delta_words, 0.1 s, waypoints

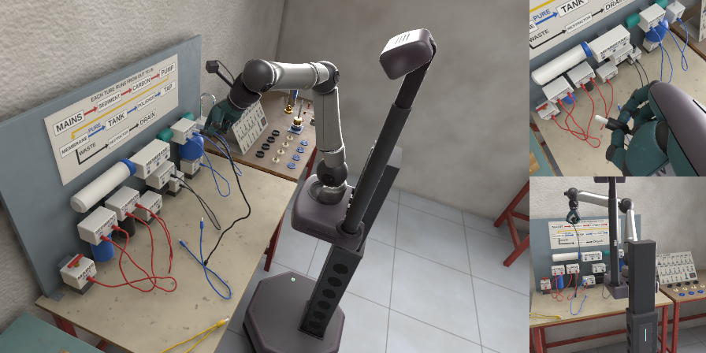R -92 519 800, -40 81 -43, -23 37 90, 0, tips 18 39 104, 19 60 106, 7 45 63, -10 43 56, -22 42 51. Base. Camera 1161, 9 62 78, 99 -14 0

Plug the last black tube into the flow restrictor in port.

R up 7 away 2 tipaway 0t504527477i506473479m500500500r500500500l501499501 B501500500
